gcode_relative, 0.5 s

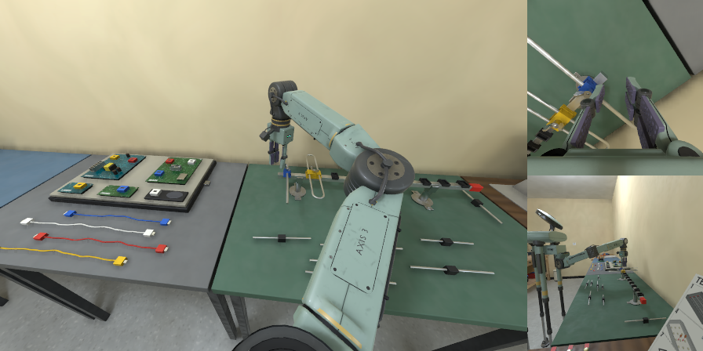R 814 104 128, -1 0 -100, 59 80 0, 34. Base. Camera 240 21 500, 77 19 -61, 24 -97 0

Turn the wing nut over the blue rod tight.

G91 G1 X2.3 Y-33.6 Z0.1 A-0.2 B0.2 C8.8 S34.4
